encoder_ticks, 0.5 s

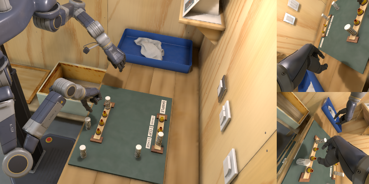R joints 47 48 -91 125 44 -72 -15, 363 -16 135, 31 -4 -95, 17 98 1, 21, tips 15 22 124, 15 72 125, 6 44 74, -10 40 66, -21 39 59. L joints 82 74 -96 129 47 -64 14, 416 250 164, 18 27 -95, -84 54 0, 11, tips 15 -29 124, 15 -65 125, 7 -43 74, -9 -40 66, -22 -39 60. Torso joints 651. Base. Camera 624 -722 996, -6 70 -71, 98 18 10
2583,2600,1013,3474,2553,1234,1878,21,15,22,124,15,72,125,6,44,74,-10,40,66,-21,39,59,2977,2892,957,3518,2584,1323,2202,11,15,-29,124,15,-65,125,7,-43,74,-9,-40,66,-22,-39,60,651,0,0,2048

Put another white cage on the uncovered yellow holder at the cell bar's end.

2766,2585,880,3509,2542,1280,1830,21,15,22,124,15,72,125,6,43,75,-10,40,66,-21,39,59,2976,2891,956,3517,2583,1323,2202,11,15,-29,124,15,-65,125,7,-44,74,-9,-40,66,-21,-40,59,651,0,0,2048
